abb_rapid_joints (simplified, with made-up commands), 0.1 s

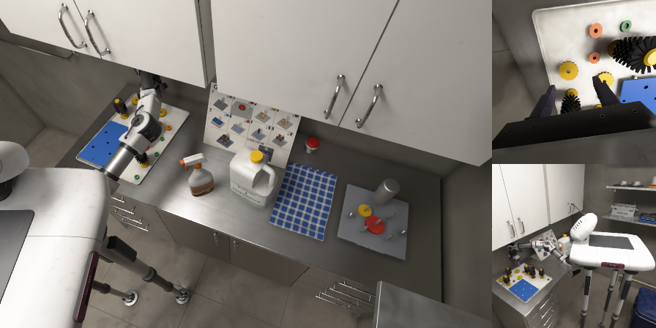R joints 41 105 -103 58 -69 88 123, 881 -136 113, 0 2 -100, -95 30 1, 68. Torso joints 681. Base. Camera -122 -518 1124, 53 -4 -85, -3 -100 3
MoveAbsJ [41.0,105.4,-102.8,58.4,-69.1,87.5,122.7], v10, fine, tool0;
g_MoveTo 68.3;
Set_torso [680.8];
Set_base [0.0,0.0,0.0];

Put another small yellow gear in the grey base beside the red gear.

MoveAbsJ [38.6,101.4,-104.9,55.3,-71.9,84.0,119.7], v300, fine, tool0;
Set_base [-0.1,-0.1,0.0];
